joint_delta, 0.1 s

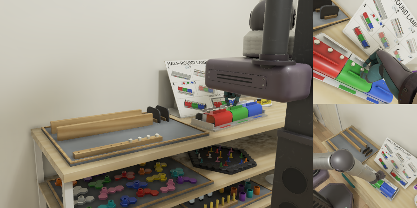R joints 62 60 16 97 -104 -19 45, 458 -312 80, 0 0 -100, 99 10 0, 8, tips 15 31 124, 15 64 125, 7 43 73, -10 40 66, -22 40 58. Torso joints 771. Base. Camera -440 708 369, 81 -54 -22, -55 -83 1

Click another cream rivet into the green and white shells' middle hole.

R503508504497505504490499t500500500i500499500m499500501r500500500l500500500 B500500500
